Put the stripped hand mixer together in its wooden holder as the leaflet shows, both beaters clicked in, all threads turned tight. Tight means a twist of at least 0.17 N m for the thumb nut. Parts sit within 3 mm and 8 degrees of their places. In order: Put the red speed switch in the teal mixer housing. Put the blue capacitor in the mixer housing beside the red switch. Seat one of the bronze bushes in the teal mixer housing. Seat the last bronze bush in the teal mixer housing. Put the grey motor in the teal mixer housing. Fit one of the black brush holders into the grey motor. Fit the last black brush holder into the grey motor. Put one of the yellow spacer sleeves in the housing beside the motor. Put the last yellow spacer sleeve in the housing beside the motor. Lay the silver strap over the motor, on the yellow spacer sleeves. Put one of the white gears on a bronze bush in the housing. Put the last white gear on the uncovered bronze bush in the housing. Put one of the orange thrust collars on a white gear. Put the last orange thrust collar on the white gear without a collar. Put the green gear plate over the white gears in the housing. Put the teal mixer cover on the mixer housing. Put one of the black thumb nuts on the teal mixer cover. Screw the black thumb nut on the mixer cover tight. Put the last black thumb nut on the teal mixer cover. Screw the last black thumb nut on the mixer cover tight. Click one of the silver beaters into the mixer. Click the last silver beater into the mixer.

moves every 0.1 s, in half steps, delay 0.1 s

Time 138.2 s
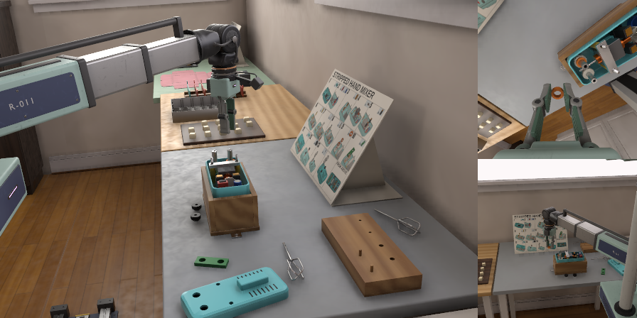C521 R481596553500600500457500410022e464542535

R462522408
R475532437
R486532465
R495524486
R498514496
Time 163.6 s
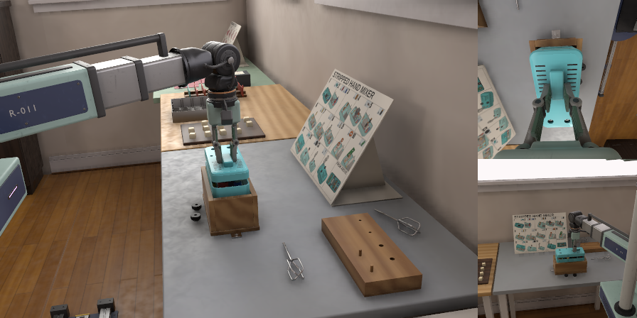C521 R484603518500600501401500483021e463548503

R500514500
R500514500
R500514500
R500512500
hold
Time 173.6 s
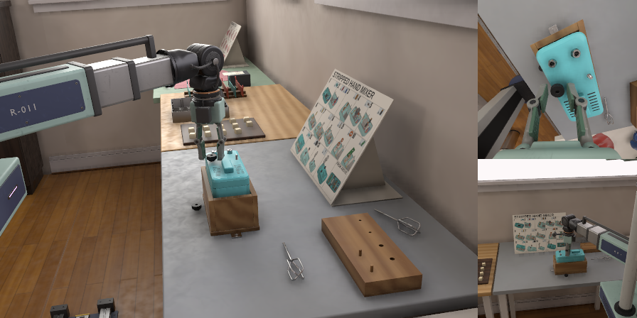C521 R474604528500600500599500487034e455549512

R500500500500364500500
R500500500500360500500
R500500500500358500500
R500500500500358500500
R500502500500358500500
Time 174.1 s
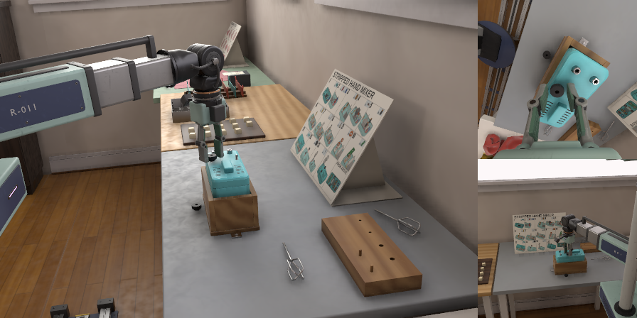C521 R474604528500600500561500579034e455549512

R500502500500360500500
R500502500500370500500
R500500500500388500500
R500500500500424500500
R500500500500460500481
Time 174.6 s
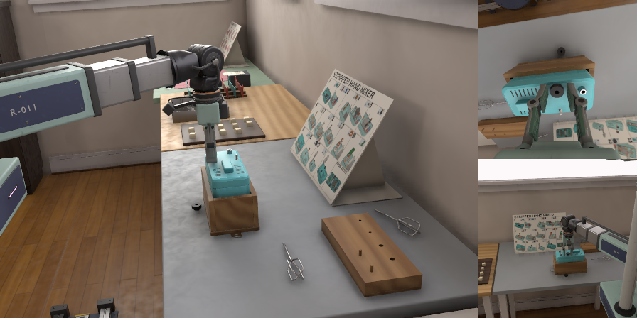C521 R474605528500600500486500599034e455549512

hold
hold
hold
hold
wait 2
R500500500502500500490
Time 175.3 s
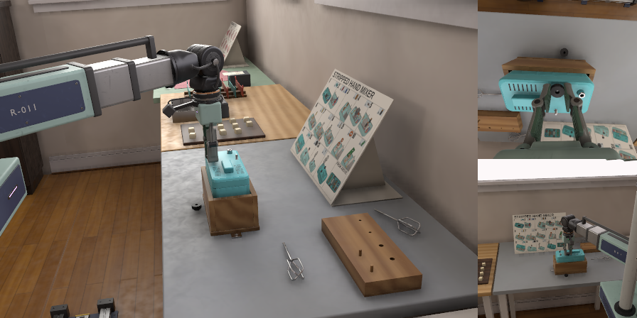C521 R474605528500600500475500597023e455549513

hold
hold
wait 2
R500500500500546500500
R500500500500594500500
R500500500500634500500
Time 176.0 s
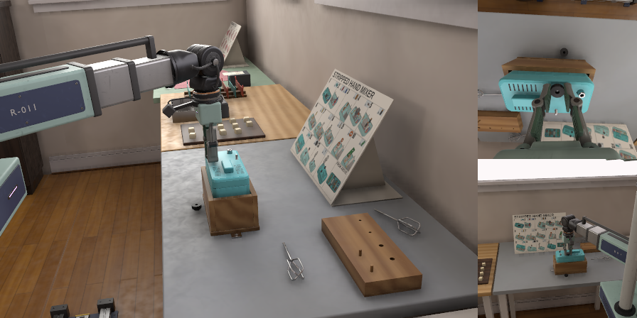C521 R474605528500600500485500599023e455549512

R500500500500648500500
R500500500500652500500
R500500500500652500500
R500500500500652500500
R500500500500652500500
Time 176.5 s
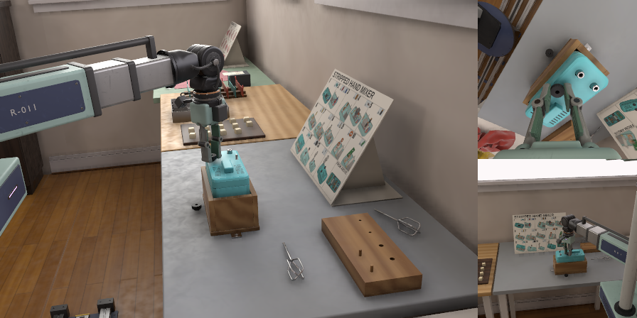C521 R474605528500600500577500564023e455549512

R500500500500652500500
R500500500500652500500
R500500500500652500500
R500500500500654500500
R500500500500654500500
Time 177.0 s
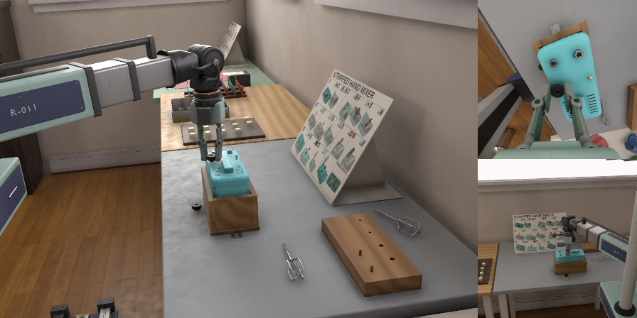C521 R474605528500600500597500475023e455549512

R500498500500652500500
R500498500500652500500
R500498500500652500500
R500498500500654500500
R500498500500652500500
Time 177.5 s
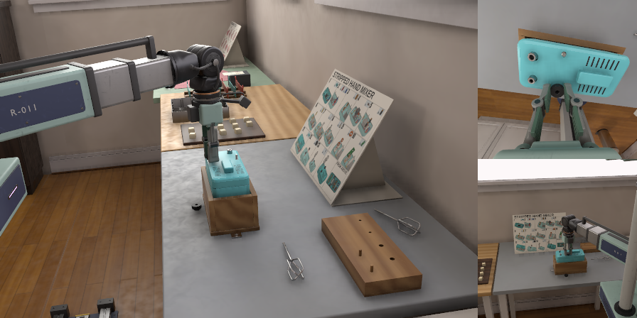C521 R474605528500600500525500403023e455549512

R500498500500652500500
R500498500500652500500
R500498500500654500500
R500498500500654500500
R500498500500652500500
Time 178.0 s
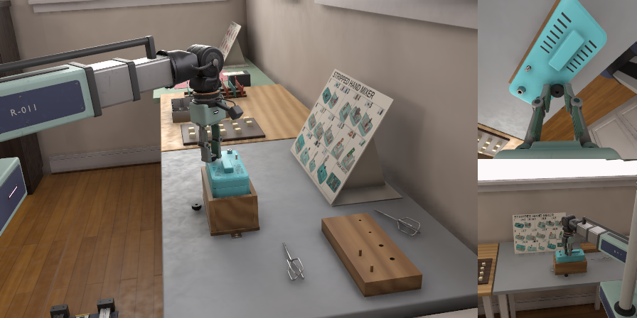C521 R474605528500600500421500439023e455549512

R500498500500652500500
R500498500500652500500
R500498500500646500500
R500498500500606500500
R500498500500560500500
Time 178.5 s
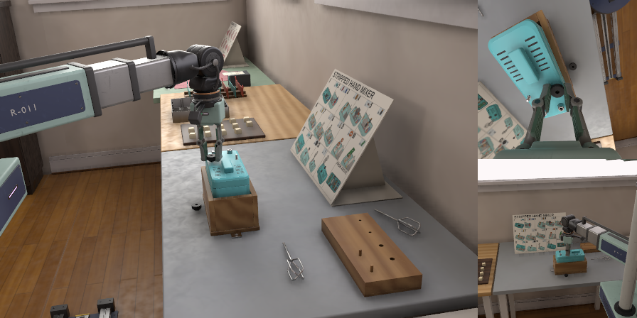C521 R474605528500600500407500538023e455549512

hold
hold
hold
hold
R500498500500500500510
R500498500500500500508
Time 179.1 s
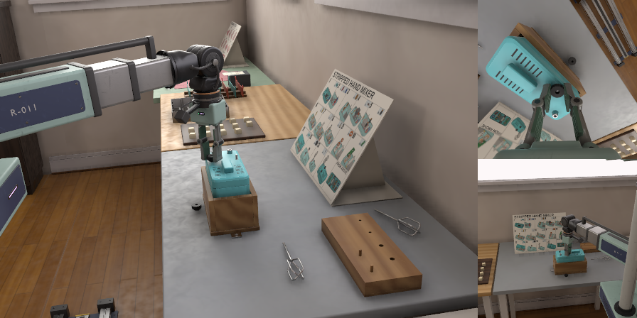C521 R474605528500600500415500553023e455549512

hold
hold
hold
hold
R500500500500474500500
R500500500500430500500
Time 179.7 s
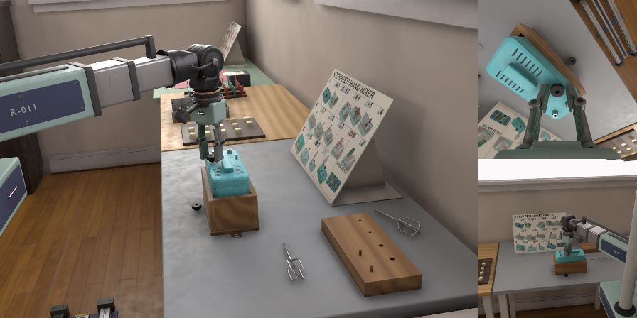C521 R474605528500600500415500553031e455549512

R500500500500386500500
R500500500500360500500
R500500500500350500500
R500500500500346502500
R500500500500346500500
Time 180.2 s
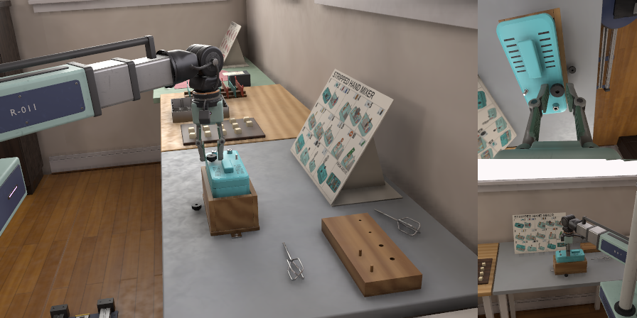C521 R474605528500600500403500475031e455549512

R500500500500346500500
R500500500500346500500
R500500500500346500500
R500500500500346500500
R500500500500346500500
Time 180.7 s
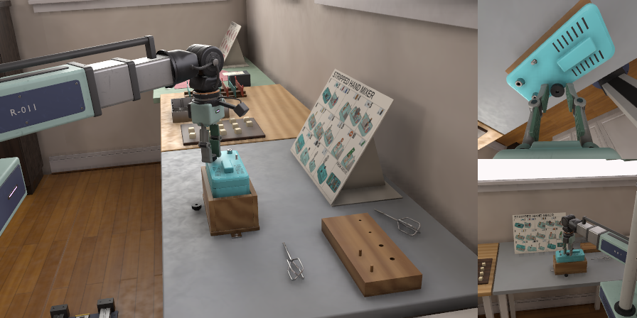C521 R474605528500600500476500403031e455549512

R500500500500346500500
R500500500500346500500
R500500500500346500500
R500500500500346500500
R500500500500346500500
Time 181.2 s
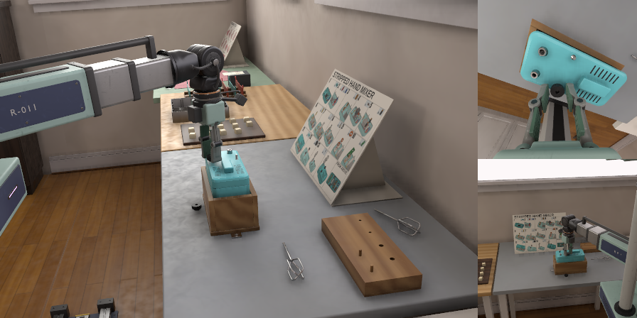C521 R474605528500600500574500433031e455549512

R500500500500346500500
R500500500500346500500
R500500500500346500500
R500500500500346500500
R500500500500346500500
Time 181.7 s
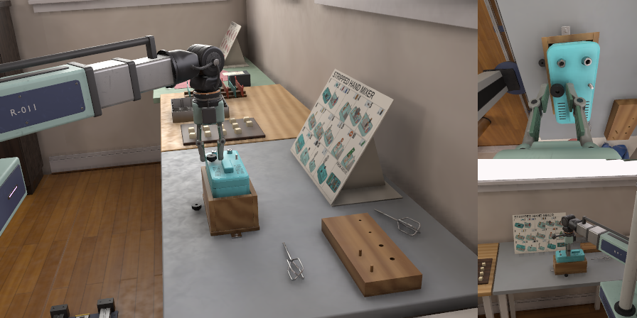C521 R474605528499600500597500522031e455549512

R500500500500346500500
R500500500500346500500
R500500500502346500500
R500500500502346500500
R500500500502372500500
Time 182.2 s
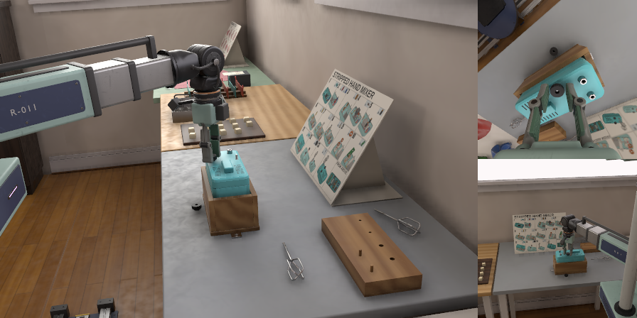C521 R474605528499600500516500599031e455549512

R500500500500418500500
R500500500500462500484
hold
hold
hold
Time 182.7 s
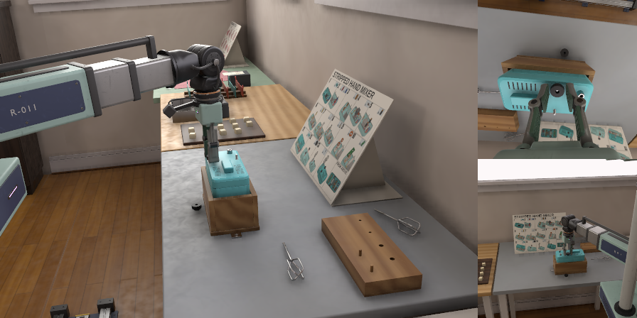C521 R474605528499600500470500595023e455549512

hold
hold
R500500500500526500500
R500500500500570500490
R500500500500614500500
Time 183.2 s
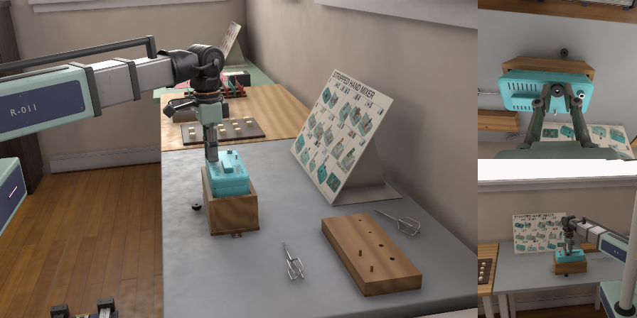C521 R474605528499600500476500597023e455549512

R500500500500640500500
R500500500500650500500
R500500500500654500500
R500500500500654500500
R500500500500654500500
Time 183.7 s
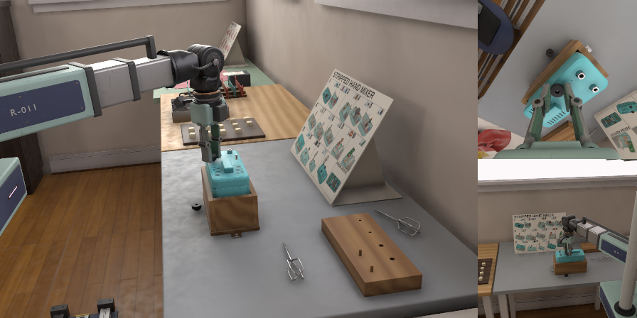C521 R474605528500600500566500575023e455549512

R500500500500654500500
R500500500500654500500
R500500500500654500500
R500500500500654500500
R500500500500654500500
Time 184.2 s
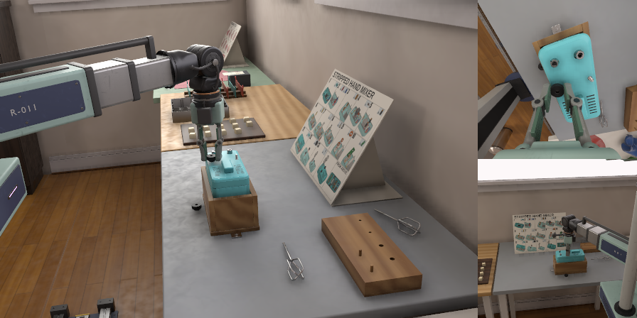C521 R474605528500600500597500478023e455549512

R500500500500654502500
R500500500500654502500
R500500500500654502500
R500500500500654500500
R500500500500654500500
